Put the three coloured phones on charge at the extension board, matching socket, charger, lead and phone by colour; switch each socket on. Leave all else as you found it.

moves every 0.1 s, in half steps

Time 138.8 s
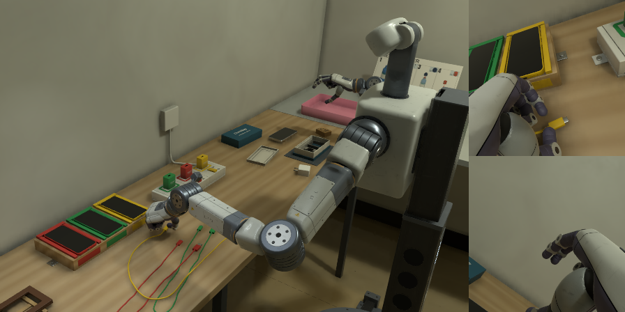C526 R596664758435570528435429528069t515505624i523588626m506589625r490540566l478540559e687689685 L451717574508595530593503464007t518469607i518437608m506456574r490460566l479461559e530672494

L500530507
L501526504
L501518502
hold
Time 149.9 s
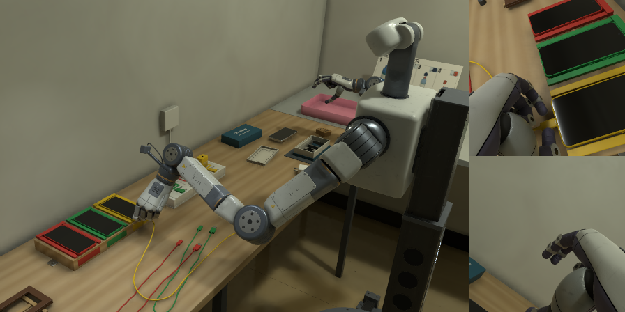C526 R596664758435570528435429528069t515505624i523588626m506589625r490540566l478540559e688689685 L435707576480594528545483588008t516470606i518436608m506456569r490459561l478460554e516683531

L518458487t501500500i500501499m500500505r500500502
L514468489r500501503l500500502
L508482494i500501500m500500502
L503494498r500500502
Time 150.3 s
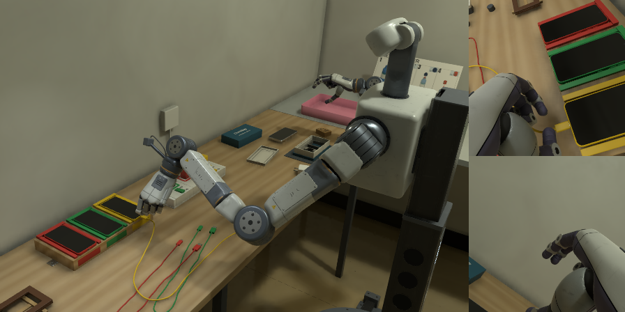C526 R596664758435570528435429528069t515505624i523588626m506589625r490540566l478540559e687689685 L438701574479594528545483588008t517470606i518437608m507456574r490460564l478461558e516682529

Lr500499502l501500502
hold
Lr500500501
L503494500500502500500
L507482500498508501500
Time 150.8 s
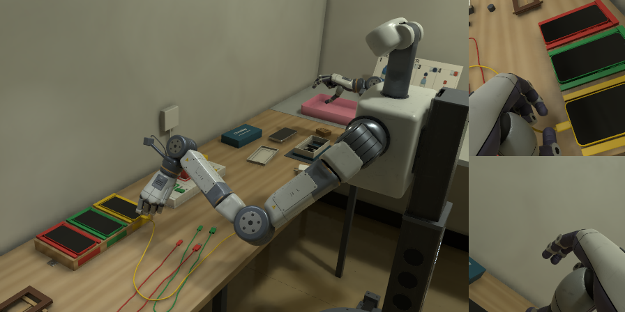C526 R596664758435570528435429528069t515505624i523588626m506589625r490540566l478540559e687689685 L438700574480594528546483587008t517469606i518437608m507456574r490460566l479461560e516682529

L513474498500518503500
L522476496498528504500
L531484494498534504500
L534494495496538505500
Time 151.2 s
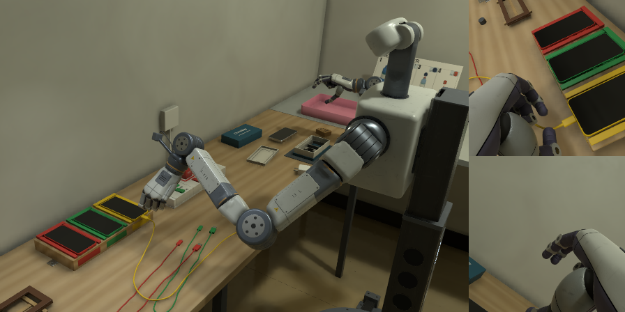C526 R596664758435570528435429528069t515505624i523588626m506589625r490540566l478540559e687689685 L442696573482594530560486579008t517469606i518437608m507456574r490460566l479461560e518681522

L536498495498538507500e527494437
L536502495499540506500
L539504495499540506500
L538508497498538504500
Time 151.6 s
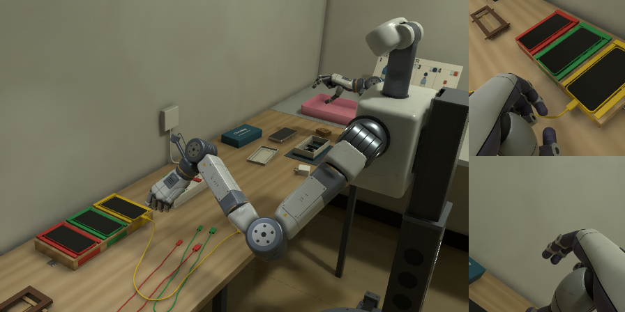C526 R596664758434570528435429528069t515505624i523588626m506589625r490540566l478540559e687689685 L450696572487593533579490560008t517469606i518437608m507456574r490460566l479461560e523680510

L538510497496538505500
L538510497496538505500
L539512495499540506500
L538514497499538506500
